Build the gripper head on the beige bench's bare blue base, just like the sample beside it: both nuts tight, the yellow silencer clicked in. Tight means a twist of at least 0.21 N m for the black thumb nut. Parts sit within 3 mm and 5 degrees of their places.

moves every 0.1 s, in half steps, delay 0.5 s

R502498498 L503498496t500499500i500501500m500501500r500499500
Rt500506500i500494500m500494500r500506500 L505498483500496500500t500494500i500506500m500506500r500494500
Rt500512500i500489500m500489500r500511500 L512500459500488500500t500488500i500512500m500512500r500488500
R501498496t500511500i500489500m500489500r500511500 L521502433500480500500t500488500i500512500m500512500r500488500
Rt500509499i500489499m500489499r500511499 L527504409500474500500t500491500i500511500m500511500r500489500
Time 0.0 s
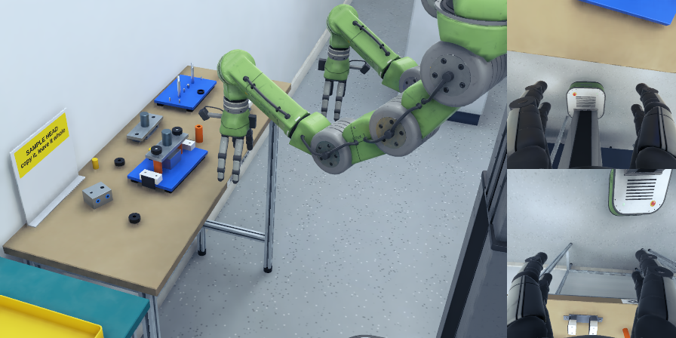C534 R565711637500600500477500403126t518426647i518574647m482574647r482426647e609664575 L495711561500600500523500597126t518574647i518426647m482426647r482574647e550667510

Rt500506500i500489500m500489500r500511500 L530504396500470500500t500494500i500511500m500511500r500489500
Rt500505500i500489500m500489500r500511500 L533504390500466500500t500495500i500511500m500511500r500489500
Rt500506500i500488500m500488500r500512500 L533504390498466500500t500495500i500511500m500511500r500489500
Rt500507500i500489500m500489500r500511500 L531504390498466498500t500494500i500511500m500511500r500489500
Rt500508500i500489500m500489500r500511500 L521504390498466498500t500492500i500511500m500511500r500489500
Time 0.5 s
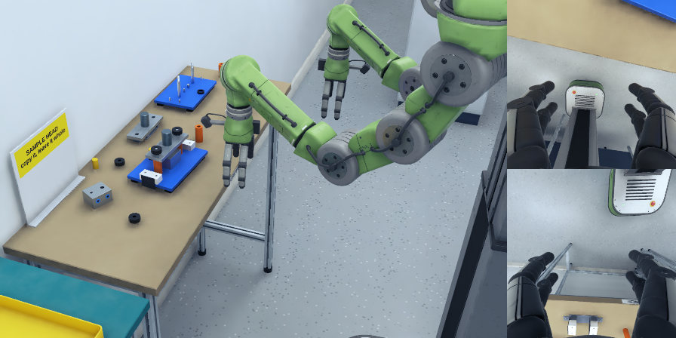C534 R564712637500600500477500403109t518438647i518562647m482562647r482438647e609664575 L498712552500600500514500599107t518562647i518438647m482438647r482562647e553671506

Rt500508500i500488500m500488500r500512500 L507504387498464498500t500491500i500505500m500505500r500495500
Rt500508500i500488500m500488500r500512500 L493504387498462500500t500491500i500505500m500505500r500495500
Rt500509500i500489500m500489500r500511500 L481504386498462500500t500491500i500504500m500504500r500496500
Rt500509500i500495500m500495500r500505500 L474504387498464500500t500503500i500502500m500502500r500498500
Rt500511500i500496500m500496500r500504500 L476502388498466500500t500493499i500516498m500516498r500484498
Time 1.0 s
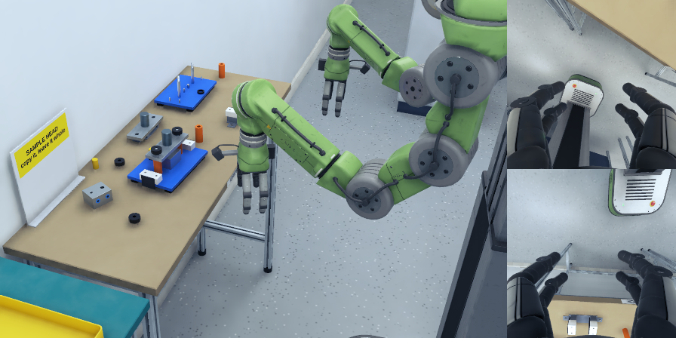C534 R565711636500600500477500403082t518448647i518546647m482546647r482454647e609664575 L505713524499600501484499599083t518553647i518454647m482454647r482546647e566679489

Rt500504500 L480500388498468500500t500497500i500501500m500501500r500499500
Rt500507499i500485497m500485497r500515497 L486498388498470500500
Rt500503500i500499500m500499500r500501500 L495498385498472500500t500499500
Rt500505500i500501500m500501500r500499500 L503500387498472500500t500499500
L509500386498472500500
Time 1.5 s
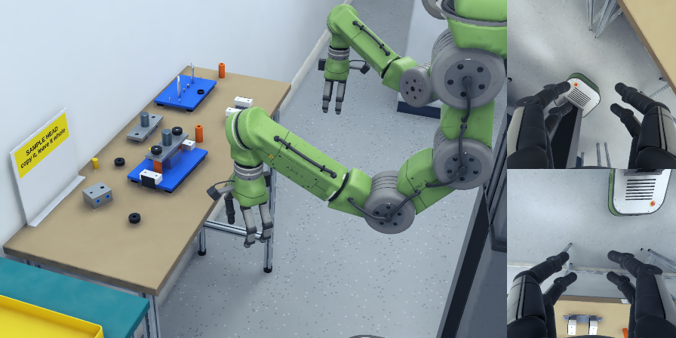C534 R565711636500600500477500403055t518461647i518532647m482532647r482468647e609664575 L501713496500600501453499588067t518544647i518461647m482461647r482539647e571679479

L515498387498474500500
L523498388498476500500
L528498391498476500500
L536496393498474502500
L544496396498474500500
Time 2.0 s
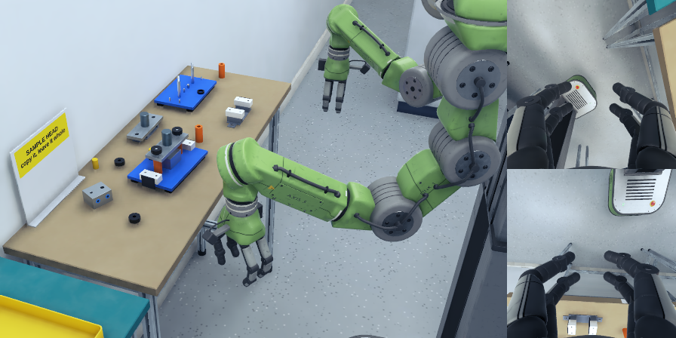C534 R565711636500600500477500403042t518469647i518528646m482528646r482472646e609664575 L499713467500600501432499573060t518538647i518462647m482462647r482538647e571678472

L551496400498474500500
L558496405498474500500
L569496411498472500500
L580496421498472498500
L588496433498472498500
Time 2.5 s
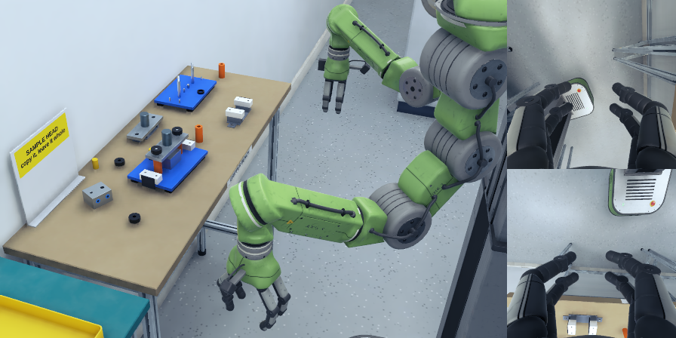C534 R564711636500600500477500403043t518470647i518529646m482529646r482471646e609664575 L506713439499600501417499556060t518538647i518462647m482462647r482538647e572678466

L590496446498472500500
L577496459498474500500
L560498471498480498500
L536498482498488498500
L516500493
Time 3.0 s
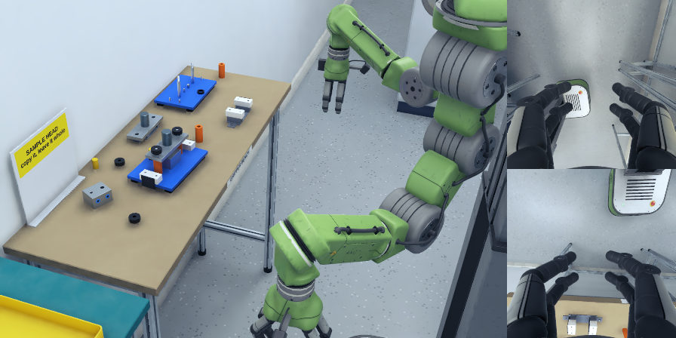C534 R564711636500600500477500403043t518470647i518529646m482529646r482471646e609664575 L523712416500600501406499534060t518538647i518462647m482462647r482538647e577677462

hold
hold
hold
hold
Re500512502
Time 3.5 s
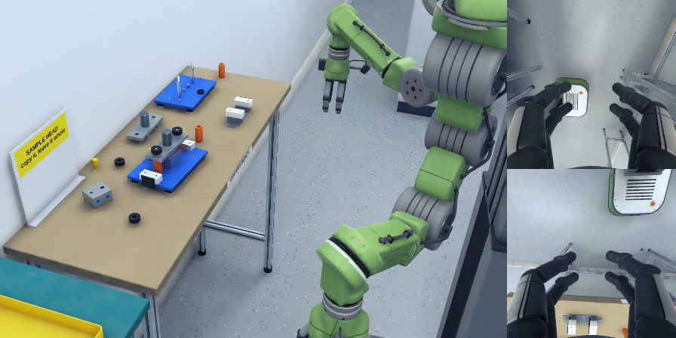C534 R565711636500600500477500403043t518470647i518529646m482529646r482471646e609664575 L538712407499600500401499517060t518538647i518462647m482462647r482538647e583676463

hold
hold
L502498500
hold
hold
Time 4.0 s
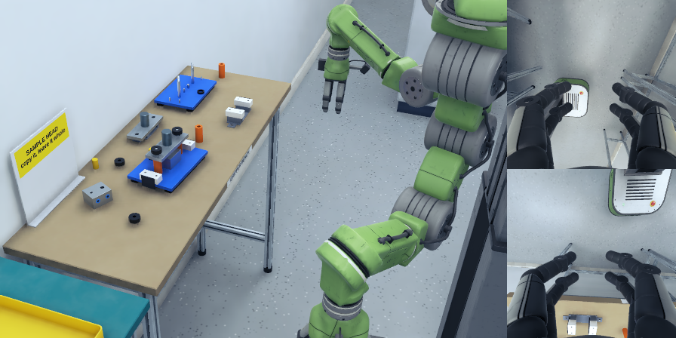C534 R565711636500600500477500403043t518470647i518529646m482529646r482471646e609664575 L538712407500600500402500517060t518538647i518462647m482462647r482538647e583676463

B501499500
B505495500
B513488500
B522479500
B531471500
B538464500
B543459500
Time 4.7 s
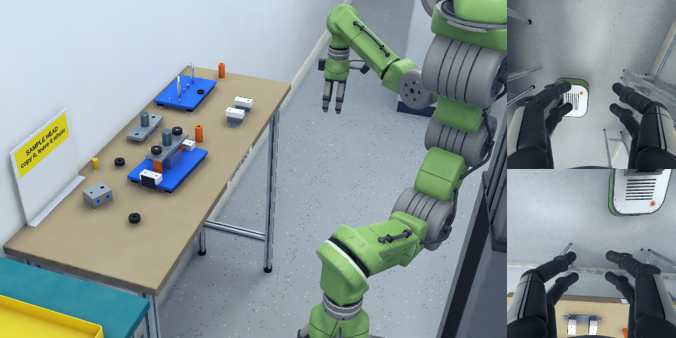C534 R564711636500600500477500403043t518470647i518529646m482529646r482471646e609665576 L538712407500600500402500517060t518538647i518462647m482462647r482538647e583676464

B547456500
B549454500
B550453500
B549454500
B546457500
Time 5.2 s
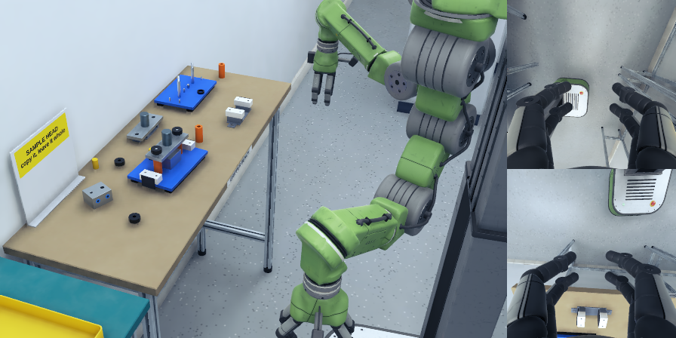C534 R556711650500600500477500403043t518470647i518529646m482529646r482471646e599665590 L529712421500600500402500517060t518538647i518462647m482462647r482538647e573676478

B541461500
B535467500
B527474500
B519482500
B510490500
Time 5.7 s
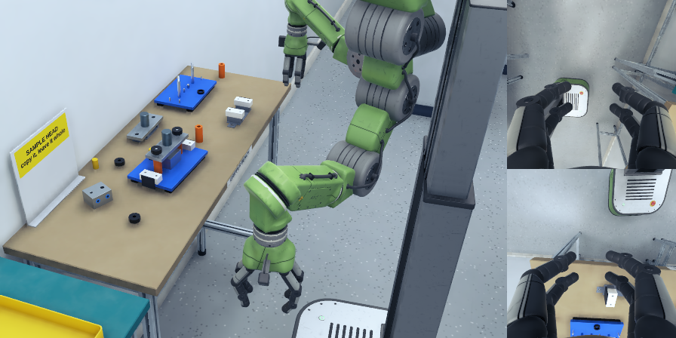C534 R536711679500600500477500403043t518470647i518529646m482529646r482471646e581665619 L510712450500600500402500517060t518538647i518462647m482462647r482538647e554676506

hold
hold
hold
hold
hold
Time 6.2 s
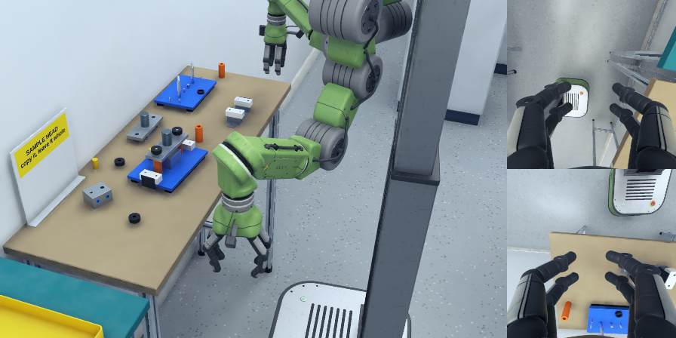C534 R523712699500600500477500403043t518470647i518529646m482529646r482471646e568665638 L497711470500600499402500517060t518538647i518462647m482462647r482538647e542676526

hold
hold
hold
hold
R485500481500502500500
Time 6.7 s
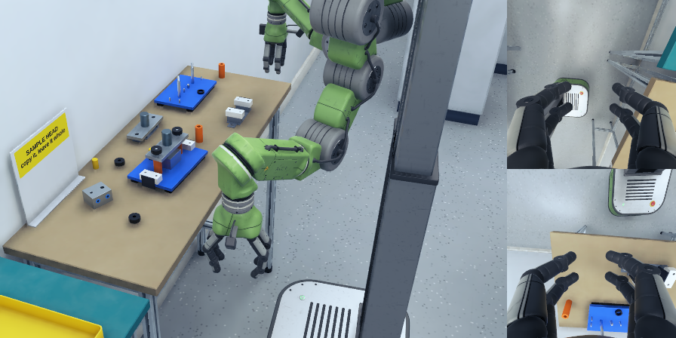C534 R524711699500600500477500403043t518470647i518529646m482529646r482471646e568665639 L497712469500600500401500517060t518538647i518462647m482462647r482538647e541676526

R466504463500504500500
R445508445500506500500
R435510435500508502500
R433510424500508502500
R438510419500508502500
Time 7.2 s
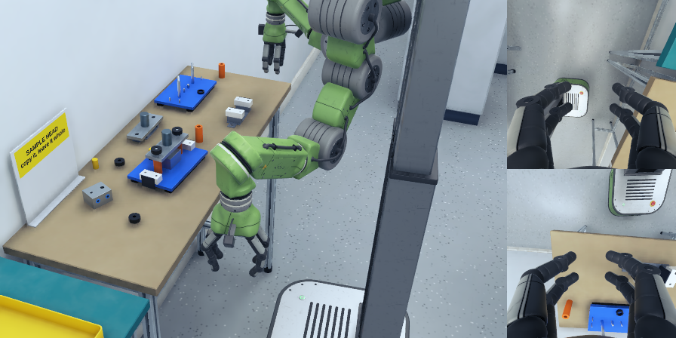C534 R523711699500600500477500403043t518470647i518529646m482529646r482471646e568665639 L497712470500600500402500517060t518538647i518462647m482462647r482538647e541676526

R449510425500508502500
R462508440498506502500
R477514461498504502500
R489518482
R497514493
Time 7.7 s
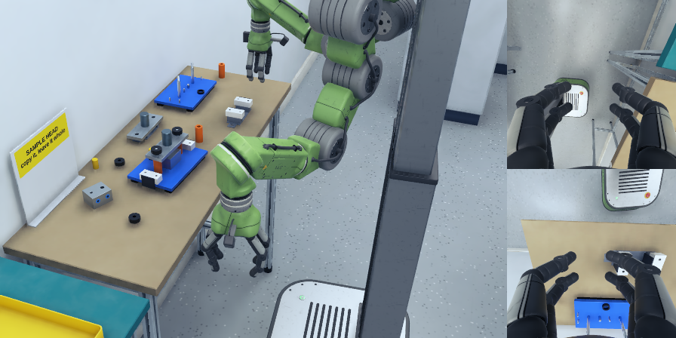C534 R509713685500600501471501404043t518470647i518529646m482529646r482471646e568665636 L497712470500600500402500517060t518538647i518462647m482462647r482538647e541676526

hold
R502500500
hold
hold
hold
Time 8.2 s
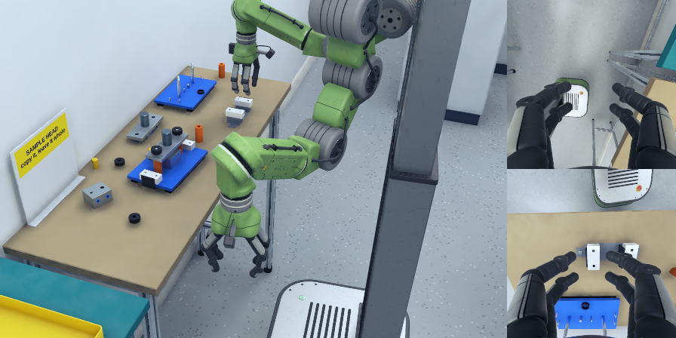C534 R500717672500600501467501406043t518470647i518529646m482529646r482471646e567665635 L497712470500600500402500517060t518538647i518462647m482462647r482538647e541676526

hold
R504500501
hold
hold
hold
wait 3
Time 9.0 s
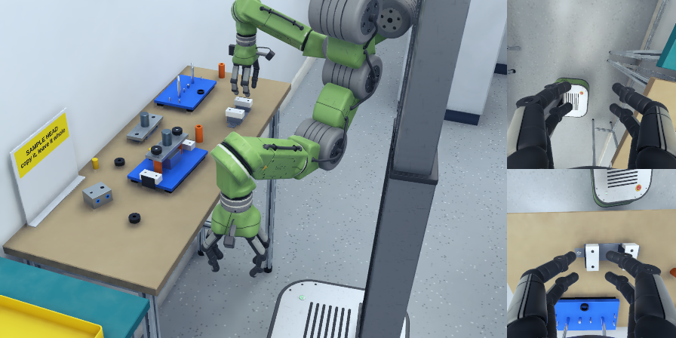C534 R500718672500600500467500406043t518470647i518529646m482529646r482471646e568665635 L497712470500600500402500517060t518538647i518462647m482462647r482538647e541676526

R498512502
R493526503
R493536503
R498538502500502500500
R502536500
R502530500
R502516500
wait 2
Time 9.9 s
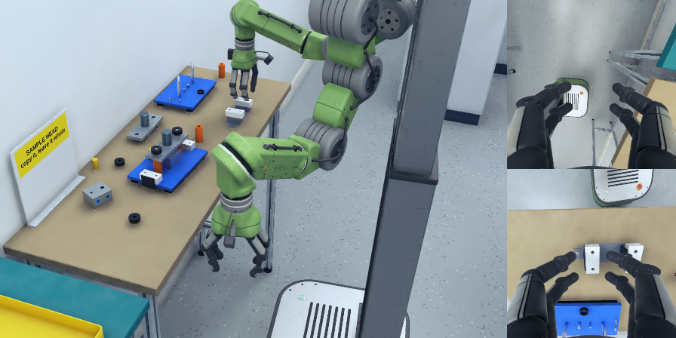C534 R499722672500600500467500406043t518470647i518529646m482529646r482471646e567667636 L497712470500600500402500517060t518538647i518462647m482462647r482538647e541676526

Rt500503500i500498500m500498500r500502500
Rt500508500i500492500m500492500r500508500
R502500500t500512500i500488500m500488500r500512500
Rt500504499i500495499m500495499r500505499
Rt500513496i500481494m500481494r500519494
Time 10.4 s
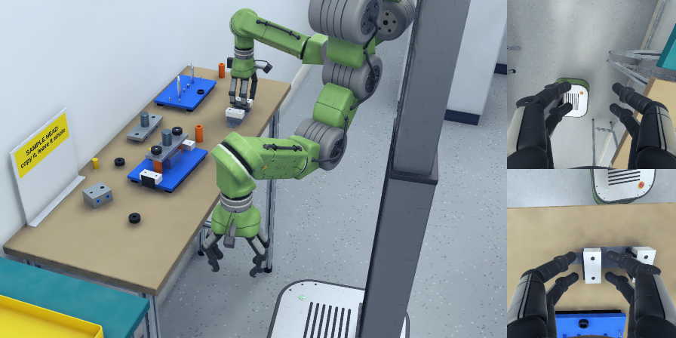C534 R499728672500600500466500406043t518470647i518529646m482529646r482471646e567669636 L497712470500600500402500517060t518538647i518462647m482462647r482538647e541676526

Rt500522490i500468485m500469485r500531485
Rt500528486i500462479m500462479r500538479
hold
Rt500526487i500464480m500464480r500536480
Rt500525488i500464481m500464481r500536481
hold
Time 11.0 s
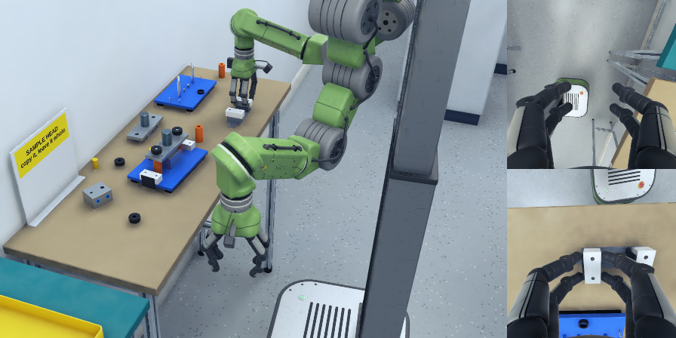C534 R499728672500600500466500406025t518479646i518520646m482520646r482480646e567669635 L497712470500600500402500517060t518538647i518462647m482462647r482538647e541676526

hold
R502478500
R499456504
R487448516
R474454532
R456458551
R445460565
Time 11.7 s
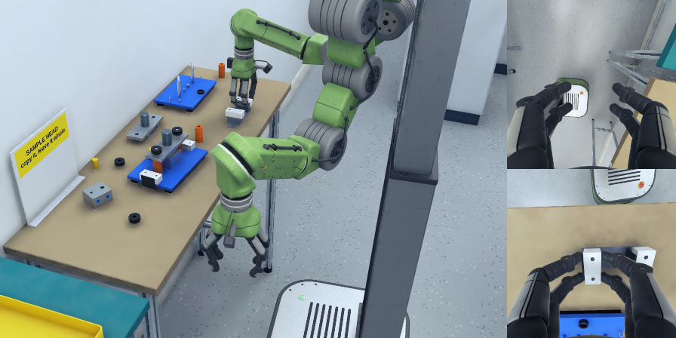C534 R499728672500600500466500406021t518481645i518519645m482519645r482481645e567669635 L497712470500600500402500517060t518538647i518462647m482462647r482538647e541676526

R438460572
R438458572
R438456572
R438456572
R438458572
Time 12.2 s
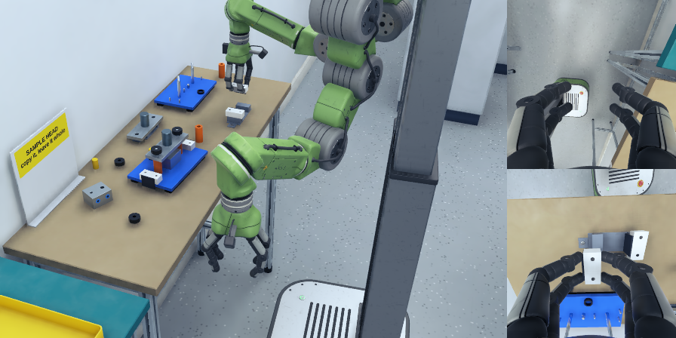C534 R494717678500600500466500406021t518481645i518519645m482519645r482481645e560665640 L497712470500600500402500517060t518538647i518462647m482462647r482538647e541676526

R436462571e428462558
R436474571e430466558 Le500500500
R438488568
R453508556
R468526541
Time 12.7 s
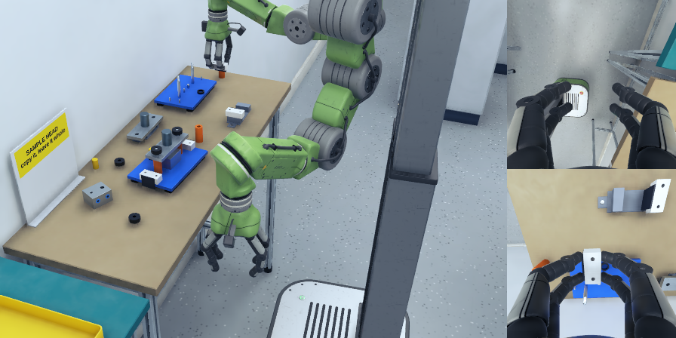C534 R477707697501600499466500406021t518481645i518519645m482519645r482481645e540656654 L497712470500600500402500517060t518538647i518462647m482462647r482538647e541676526

R484546519
R495556505
R500562498
R500560498
R502554498
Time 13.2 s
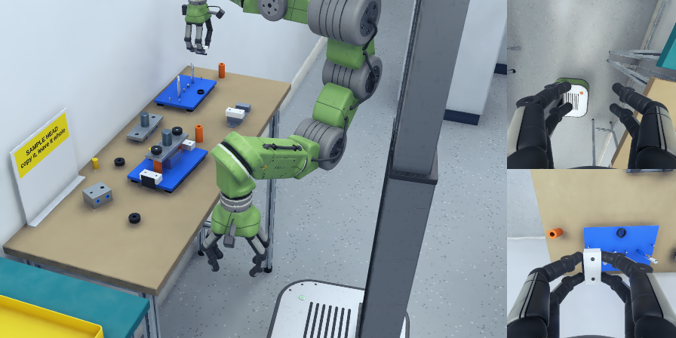C534 R461703714501600499466499406021t518481645i518519645m482519645r482481645e523646669 L496712470500600500402500517060t518538647i518462647m482462647r482538647e541676527

R502544498
R502524498
hold
R502498498
hold
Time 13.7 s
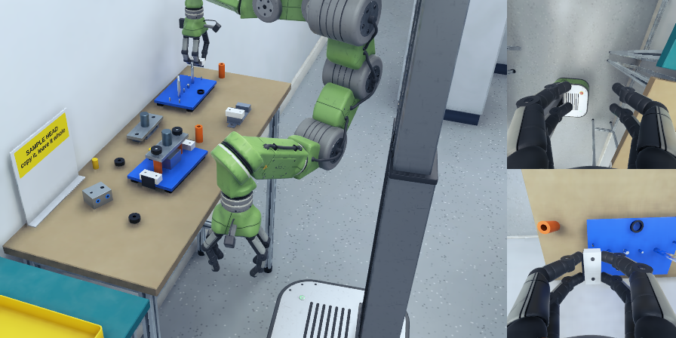C534 R459716717500600499466500406021t518481645i518519645m482519645r482481645e521649671 L497712470500600500402500517060t518538647i518462647m482462647r482538647e541676527

hold
hold
hold
hold
hold
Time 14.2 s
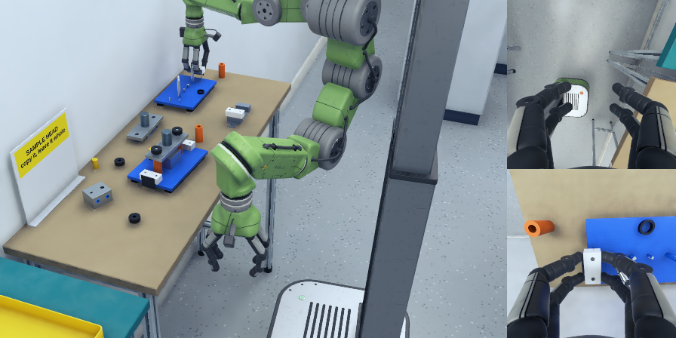C534 R459722717500600500466500406021t518481645i518519645m482519645r482481645e521652671 L497712470500600500402500517060t518538647i518462647m482462647r482538647e541676526

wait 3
R503504496e498490500
R505510493
R505514495
R505514497
R502508500
R502510498
R502512498
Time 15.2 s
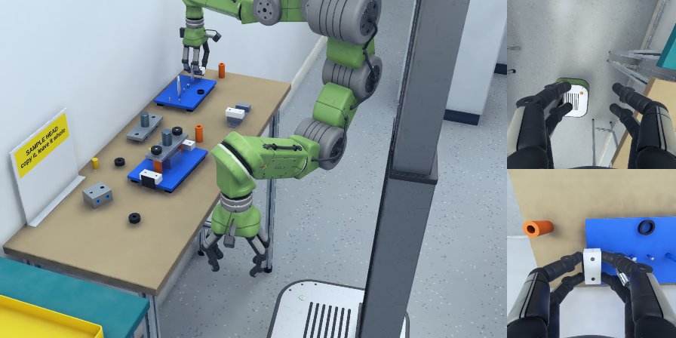C534 R459723717500600500466500406021t518481645i518519645m482519645r482481645e521651671 L497712470500600500402500517060t518538647i518462647m482462647r482538647e541676527

R502516498
R502512498
hold
hold
Rt500519492i500472487m500472487r500527487
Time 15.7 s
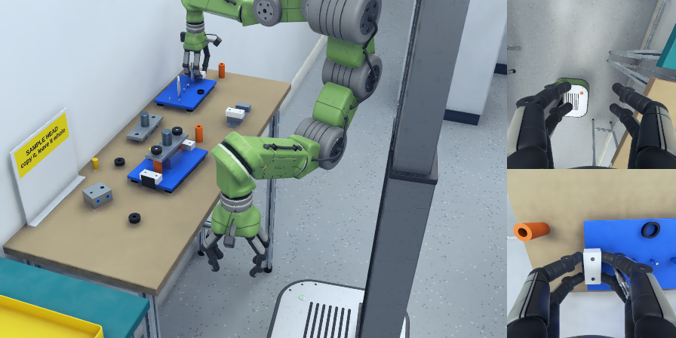C534 R459727716500600500466500406021t518481645i518519645m482519645r482481645e521652671 L497712470500600500402500517060t518538647i518462647m482462647r482538647e541676527

Rt500507498i500490497m500490497r500510497
Rt500499500i500501500m500501500r500500501
Rt500499500i500501500m500501500r500499500
Rt500499500i500501500m500501500r500499500
Rt500498500i500502500m500502500r500498500
Rt500497500i500503500m500503500r500497500
R502498500
Ri500502500m500502500
Rt500499500i500502500m500502500r500498500
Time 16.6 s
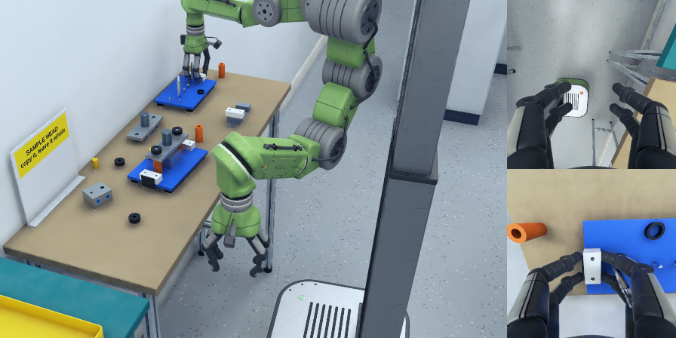C534 R459729716500600500466500406026t518479646i518521646m482521646r482479646e521652671 L497712470500600500402500517060t518538647i518462647m482462647r482538647e541676527

Rt500498500i500502500r500498500
Rt500498501i500502501m500502501
hold
Rr500499500
R502492498
R502472498
R502450498
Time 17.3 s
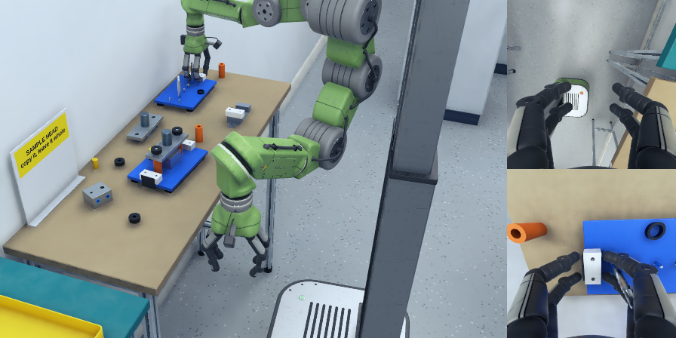C534 R459729716500600500466500406034t518475646i518525646m482525646r482475646e521652671 L497712470500600500402500517060t518538647i518462647m482462647r482538647e542676527

R502432498
R502424498500502500500t500498500i500502500m500502500r500497501
R505426493500508500500t500497500i500503500m500503500
R511432486498520500500t500497500r500497500
R520452469498544498500
R529472453498570498500e527502466
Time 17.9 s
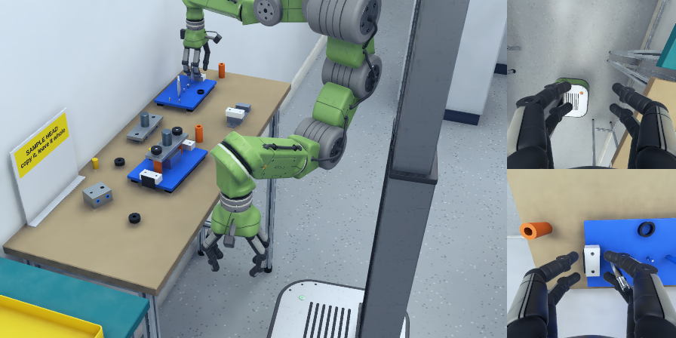C534 R459722716500600500466500406036t518474647i518526647m482526647r482474646e521651670 L497712470500600500402500517060t518538647i518462647m482462647r482538647e541676527

R536490438498588500500e536514458
R539496432498594500500
R540504430498596500500
R539508432498598500500
R537512434498598500500
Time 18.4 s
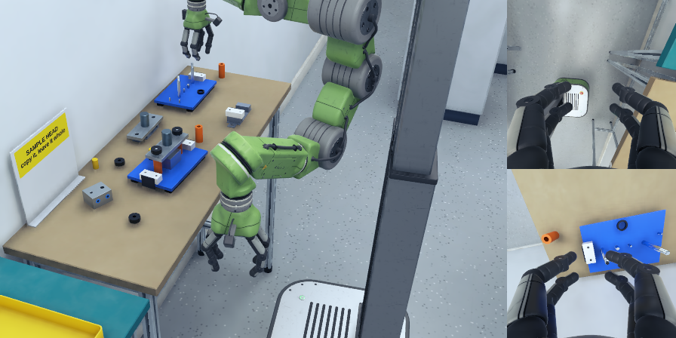C534 R462706712500600501446500416042t518471647i518529647m482529647r482471646e524647667 L497712470500600500402500517060t518538647i518462647m482462647r482538647e541676527

R537514434498598498500
R539518432498598498500e544508459
R539518432498598500500e546520462
R539520434498596502500e547528464
R539520434498596500500e545528466
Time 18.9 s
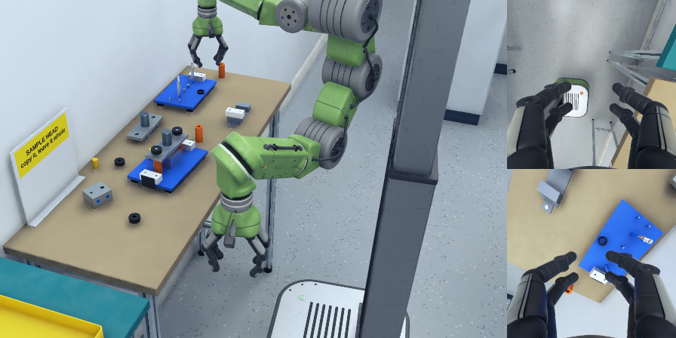C534 R471706695499600501401499484042t518471647i518529647m482529647r482471646e536650655 L497712470500600500402500517060t518538647i518462647m482462647r482538647e542676527

R539520434498596500500
R536520436498598500500
R536520436498598500500
R539518434498596500500
R538516440498588500500
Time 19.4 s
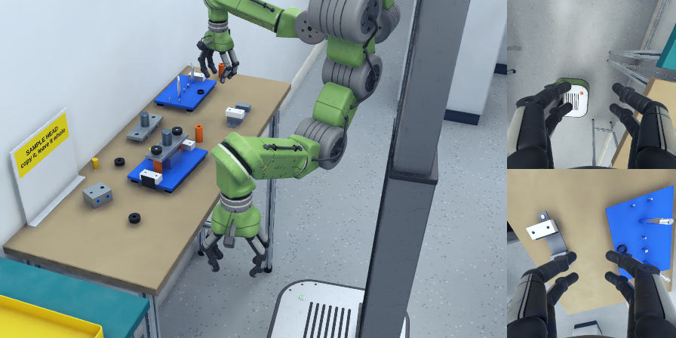C534 R480711678499600501424499565042t518471647i518529647m482529647r482471646e549653644 L497712470500600500402500517060t518538647i518462647m482462647r482538647e541676527

R532516447498578500500
R523522464500554500500
R514524480500530500500
R505516493498512500500
hold
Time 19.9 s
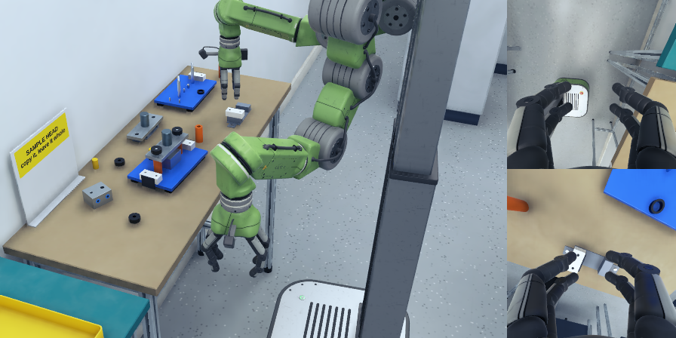C534 R489716660500600501500499600042t518471647i518529647m482529647r482471646e561654636 L497712470500600500402500517060t518538647i518462647m482462647r482538647e541676527

R502500502
R504500501500500500500
hold
R502498500
hold
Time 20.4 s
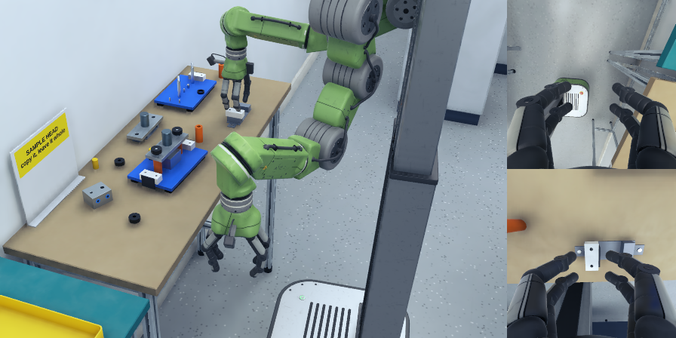C534 R493720653500600500533500594042t518471647i518529647m482529647r482471646e568655634 L497712470500600500402500517060t518538647i518462647m482462647r482538647e541676527

hold
R502500502
hold
R502500502
hold
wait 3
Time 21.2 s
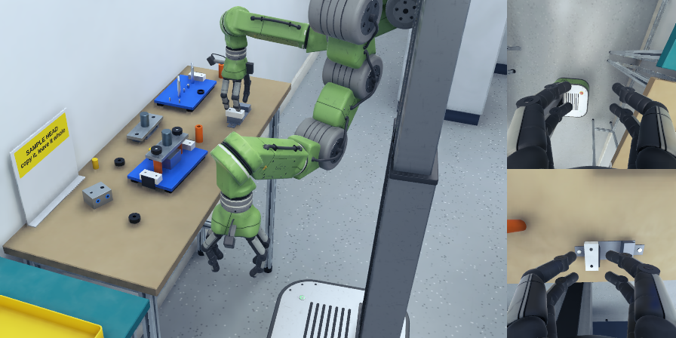C534 R493720654500600500533500594042t518471647i518529647m482529647r482471646e568655634 L497712470500600500402500517060t518538647i518462647m482462647r482538647e541676527

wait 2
R502516502e500514500
R499532504
R501540504
R500534502
R502522500
hold
Re507526497
Rt500503500i500497500m500496500r500502500e507526497
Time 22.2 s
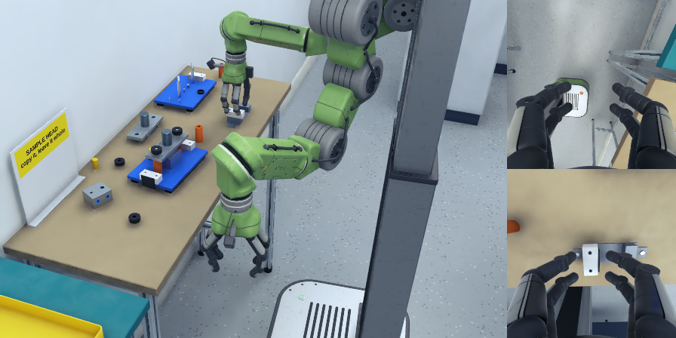C534 R493725654500600500533500594042t518471647i518529647m482529647r482471646e567657634 L497712470500600500401500517060t518538647i518462647m482462647r482538647e541676526

Rt500509500i500491500m500491500r500508500
R502500500t500512500i500488500m500488500r500512500
Rt500506500i500494500m500494500
Rt500505500i500495500m500495500r500505500
Rt500505498i500492497m500492497r500505498
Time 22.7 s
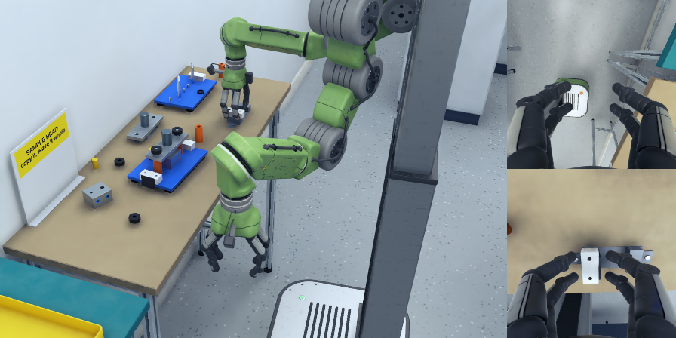C534 R493728654500600500533500594042t518471647i518529647m482529647r482471646e567660634 L497712470500600500402500517060t518538647i518462647m482462647r482538647e541676526

Rt500514495i500480493m500481493r500516494
Rt500519491i500472487m500473487r500525488
Rt500517493i500475490m500476490r500523491
Ri500477491m500478491r500521492
Rt500516494
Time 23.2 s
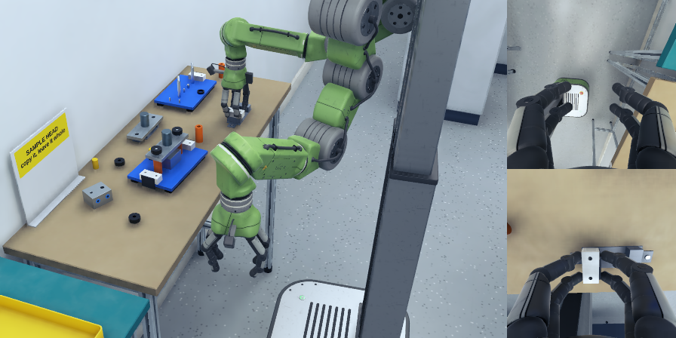C534 R493728654500600500533500594025t518480647i518521647m482521647r482479647e567661634 L497712470500600500402500517060t518538647i518462647m482462647r482538647e541676526

Ri500477490
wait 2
R500476500500498500500e500498500
R497454504500492500500e496496501
R482450509500466502500e483498505 Le500498500
R469460515500440500500e466500510 Le500496500
R458468517500420500500
R454474520500412498500
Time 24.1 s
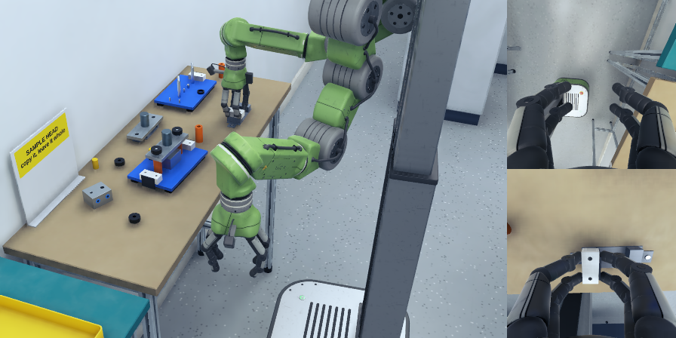C534 R493729654500600500533500594022t518481647i518519647m482519646r482480646e567661634 L497712470500600500402500517060t518538647i518462647m482462647r482538647e541676526

R451476521500408500500
R451476521500408500500
R451476521500408500500
R452476519500406500500
R454476520500406502500
